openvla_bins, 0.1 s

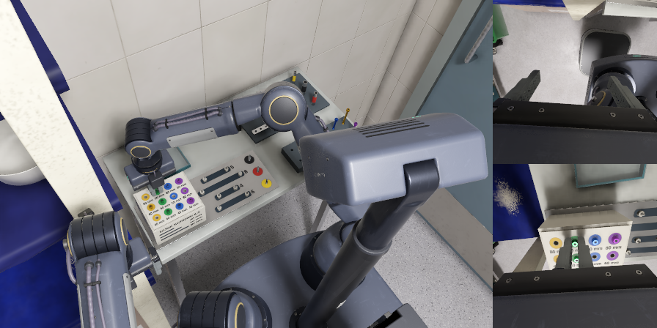R -235 66 1112, -3 55 83, 85 -42 31, 9. L -227 229 819, -4 54 84, 85 -42 31, 110. Base. Camera 1944, 4 -54 -84

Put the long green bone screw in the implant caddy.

128 128 128 128 128 128 46 128 128 128 128 128 128 255 128 128 128
